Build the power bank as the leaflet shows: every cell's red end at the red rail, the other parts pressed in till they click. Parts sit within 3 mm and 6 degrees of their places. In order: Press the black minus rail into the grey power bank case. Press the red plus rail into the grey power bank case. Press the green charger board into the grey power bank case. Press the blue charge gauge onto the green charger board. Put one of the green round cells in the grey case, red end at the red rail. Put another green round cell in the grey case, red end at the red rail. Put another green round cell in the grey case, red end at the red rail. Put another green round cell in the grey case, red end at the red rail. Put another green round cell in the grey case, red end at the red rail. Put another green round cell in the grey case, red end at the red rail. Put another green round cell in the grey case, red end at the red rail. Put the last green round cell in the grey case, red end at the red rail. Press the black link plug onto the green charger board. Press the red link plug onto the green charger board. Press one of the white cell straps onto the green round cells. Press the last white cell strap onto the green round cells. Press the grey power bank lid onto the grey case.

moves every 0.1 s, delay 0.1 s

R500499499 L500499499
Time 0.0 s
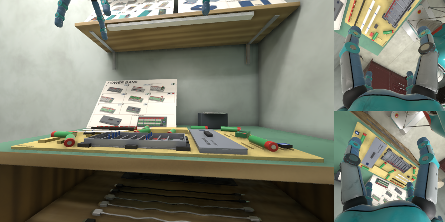C500 R517445294499600500403499524126t500427623i572500623m500572623r428500623e573414253 L449444319500600499597500475126t500573623i573500623m500427623r427500623e397420279 E514500

B500500502
B500500506
B500500513
B499500520
R499498498 B499501525
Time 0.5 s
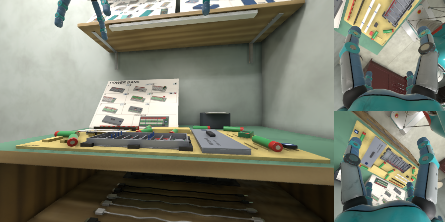C500 R517445294499600500403499523126t500427623i572500623m500572623r428500623e573414253 L448445319500600499597500476126t500573623i573500623m500427623r427500623e397420278 E514500

L499498498 B499502531
R499499500 B499503536
L499499500 B499504541
B498505546
B498506552
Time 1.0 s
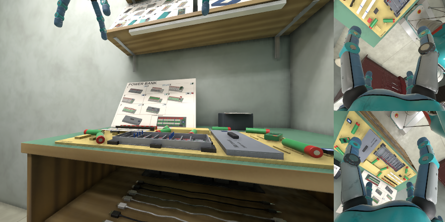C499 R514440292499600500403499522126t500427623i572500623m500572623r428500623e571409251 L445439316500600499597500477126t500573623i573500623m500427623r427500623e395415277 E514500

B498508557
R499499501 L499499500 B498510561
B498512565
B498514570
B498516573
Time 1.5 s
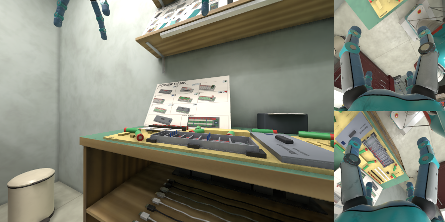C499 R513444290499600500402499522126t500427623i572500623m500572623r428500623e571413249 L444444314500600499597500477126t500573623i573500623m500427623r427500623e395420275 E514500

B498518577
B499521581
L499499500 B500523584
R499499500 B501525586
B502528583
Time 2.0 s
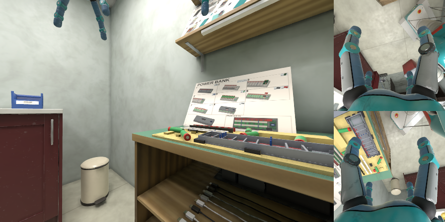C499 R514443296499600500402499519126t500427623i572500623m500572623r428500623e574412256 L445442317500600499598500481126t500573623i573500623m500427623r427500623e398418278 E514500

B502531578
B502534572
B501536576
B502539576
B502543569
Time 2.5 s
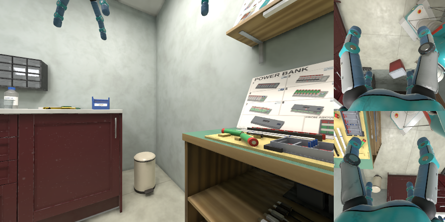C500 R511444295499600500402499520126t500427623i572500623m500572623r428500623e570414255 L442444318500600499598500479126t500573623i573500623m500427623r427500623e394420279 E514500

B501545565
B501548561
B500551558
B500553555
B499556553
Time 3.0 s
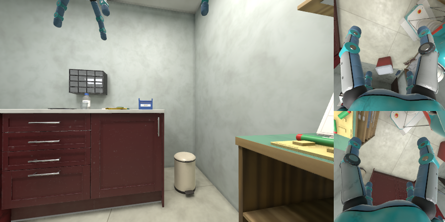C500 R512443293499600500402499522126t500427623i572500623m500572623r428500623e570413251 L443443317500600499597500477126t500573623i573500623m500427623r427500623e394419278 E514500

B499559549
B498561544
R500499500 B498563541
B498566538
B498568533
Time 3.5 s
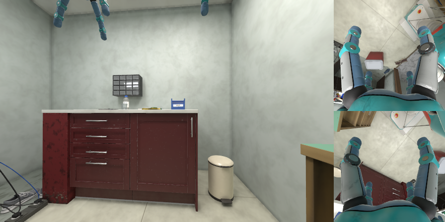C500 R514443289499600500402499521126t500427623i572500623m500572623r428500623e571412248 L445443312500600499598500478126t500573623i573500623m500427623r427500623e396419272 E514500

B498570527
B497572521
B496573516
B496575514
B495575519
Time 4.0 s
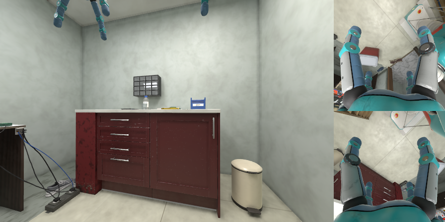C500 R517444298499600500403499523126t500427623i572500623m500572623r428500623e573414257 L449444323500600499597500476126t500573623i573500623m500427623r427500623e398420282 E514500

B496576516
L501499500 B496576521
B497576524
B500577511
B509578500
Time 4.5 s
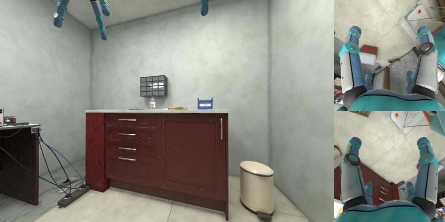C500 R517444298499600500403499523126t500427623i572500623m500572623r428500623e573414257 L448444322500600499597500477126t500573623i573500623m500427623r427500623e398420282 E514500

B522579478
L503501504 B533578468
R502499501 B544576462
R500498498 L500498499 B553575458
B560573454
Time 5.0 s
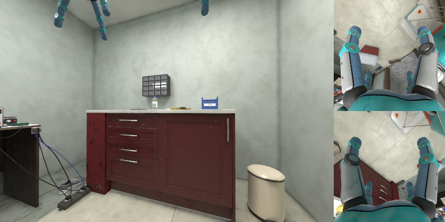C500 R517443297499600500403499524126t500427623i572500623m500572623r428500623e571412254 L448443323500600499597500475126t500573623i573500623m500427623r427500623e396419279 E514500

B565571452
B568568452
L500499499 B568566452
B565564453
B559563455
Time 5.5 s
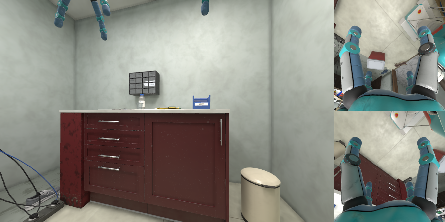C500 R516441300499600500403499524126t500427623i572500623m500572623r428500623e571410256 L448441326500600499597500475126t500573623i573500623m500427623r427500623e395416281 E514500

B552561458
R500498498 B543560460
B531559463
B518558466
hold
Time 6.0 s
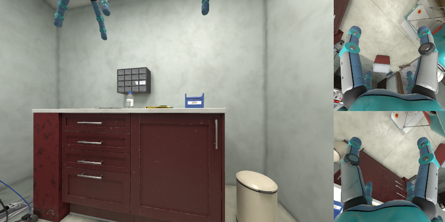C500 R517446295499600500403499525126t500427623i572500623m500572623r428500623e571415252 L448446321500600499597500474126t500573623i573500623m500427623r427500623e396421280 E514500

B500558467
B496556474
B495554480
B493553480
B492552469
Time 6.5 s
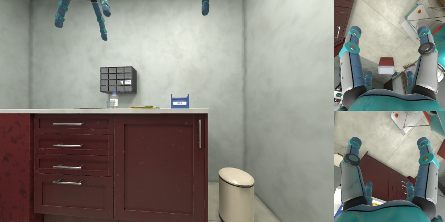C500 R516443297499600500403499525126t500427623i572500623m500572623r428500623e571412256 L447443323500600499597500475126t500573623i573500623m500427623r427500623e395418282 E514500

B491550466
B490548466
L499499500 B490546461
B490543456
R501499500 B490541450
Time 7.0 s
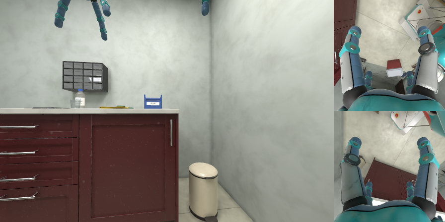C499 R517444292499600500404499527126t500427623i572500623m500572623r428500623e571414252 L450444320500600499596500472126t500573623i573500623m500427623r427500623e396420279 E514500

L501499500 B490538446
R501499499 B490536444
B490532443
B491530441
B492527442
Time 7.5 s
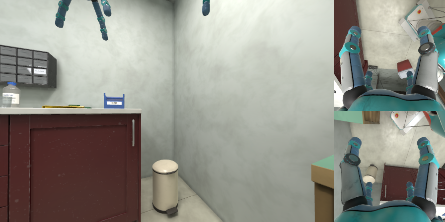C500 R520443293499600500404499527126t500427623i572500623m500572623r428500623e573412254 L452442321500600499596500472126t500573623i573500623m500427623r427500623e398418280 E514500

B492524441
B493521440
B494518444
B495516443
B496514445
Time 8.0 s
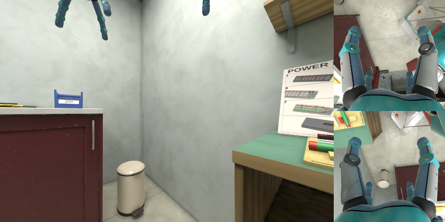C499 R513444293499600500403499526126t500427623i572500623m500572623r428500623e567413254 L445443320500600499596500473126t500573623i573500623m500427623r427500623e391419279 E514500

L501499499 B497512449
B498510453
B499508459
B500507466
B500506473
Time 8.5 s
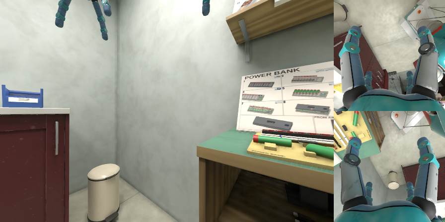C499 R517443294499600500404499526126t500427623i572500623m500572623r428500623e571413253 L450443321500600499596500473126t500573623i573500623m500427623r427500623e396419281 E514500

B501505482
L498498498 B502504492
hold
hold
hold
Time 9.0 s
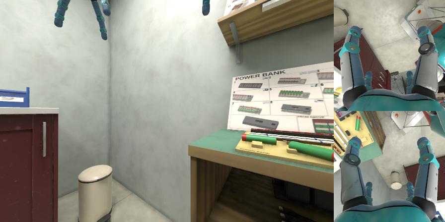C500 R516443294499600500403499525126t500427623i572500623m500572623r428500623e571412253 L448443321500600499597500474126t500573623i573500623m500427623r427500623e396419281 E514500

hold
L500499499
hold
hold
hold
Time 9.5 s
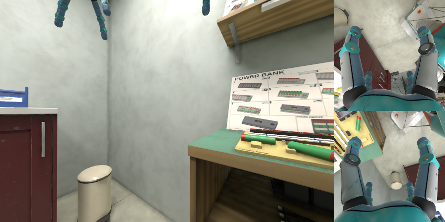C500 R516443294499600500403499525126t500427623i572500623m500572623r428500623e571412253 L448443321500600499597500474126t500573623i573500623m500427623r427500623e396419281 E514500

R500497499e502502505 L500497499e499502504 B500500500
R499491498e505506514 L500491498e497503510
R499483496e505504520 L499483497e497500514
R499477498501500500500e502500519 L499478498e498492511
R499473499e497497516 L499473498e501483503
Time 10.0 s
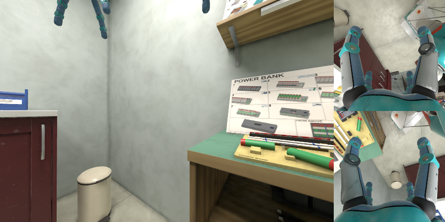C499 R514445289499600501403499525126t500427623i572500623m500572623r428500623e571420254 L446444315500600499597500475126t500573623i573500623m500427623r427500623e394425279 E514500

R499474498e495494512 L499473498e502479499
R500477499e496490507 L500476499e502479498
R500479500e497486503 L500479499e501480498
R499480500e498483500 L500480499e500481499
R499479499e498481498 L500478499e500480499
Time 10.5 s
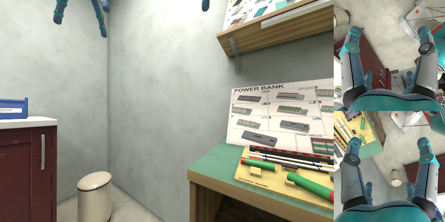C500 R516440294499600501403499525126t500427623i572500623m500572623r428500623e571424264 L447440320500600499597500475126t500573623i573500623m500427623r427500623e396423284 E514500

R500478499e499480497 L500479500e501480499
R501479500e499481498 L500480500e500481499
R500480500e499481498 L500480500e500481499
R500483500e500482499 L500483500e499481499
R500490500e502486500 L500489500e498486500
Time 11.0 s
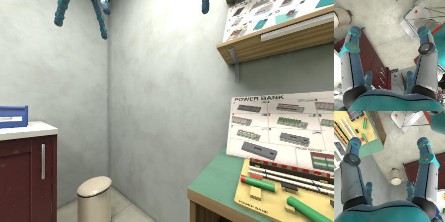C500 R517442292499600501403499524126t500427623i572500623m500572623r428500623e572426261 L448442317500600499597500476126t500573623i573500623m500427623r427500623e398425280 E514500

R500497500499500500500 L500496500e498494500
R500499500
hold
hold
hold
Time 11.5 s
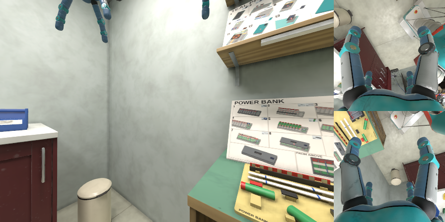C500 R519444296499600500403499524126t500427623i572500623m500572623r428500623e574426264 L450444321500600499597500476126t500573623i573500623m500427623r427500623e399424284 E514500

L500498499 E495502
E477508
E448517
L501498499 E415528
E386538
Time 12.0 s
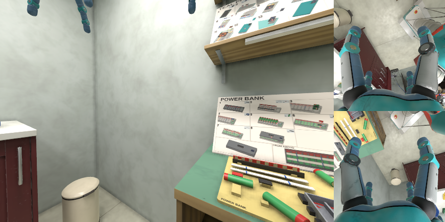C501 R515447296499600500401499515126t500427623i572500623m500572623r428500623e573429270 L444447315500600499599500484126t500573623i573500623m500427623r427500623e397427274 E507502

L500499499 E364546
E355549
E357548
E371543
E396535
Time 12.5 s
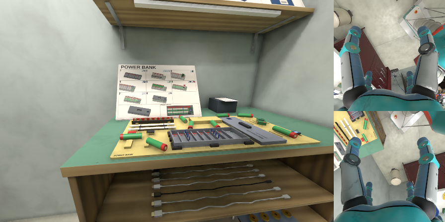C516 R465439285499600500414499449126t500427623i572500623m500572623r428500623e526421302 L398439255501600500586500551126t500573623i573500623m500427623r427500623e388419193 E465516

E430524
hold
hold
hold
hold
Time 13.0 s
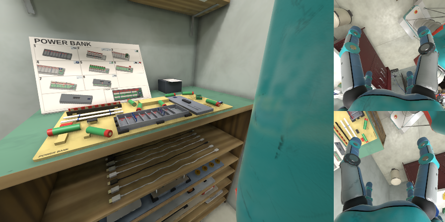C522 R446436270500600499440499420126t500427623i572500623m500572623r428500623e496418308 L396436216501600500560500580126t500573623i573500623m500427623r427500623e411416155 E447522

hold
hold
hold
E507499
E525496
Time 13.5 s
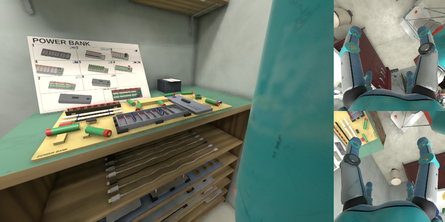C522 R446436269500600499441499419126t500427623i572500623m500572623r428500623e496417308 L396436216501600500559500581126t500573623i573500623m500427623r427500623e411416154 E447522

E544494
E549493
E535495
hold
hold
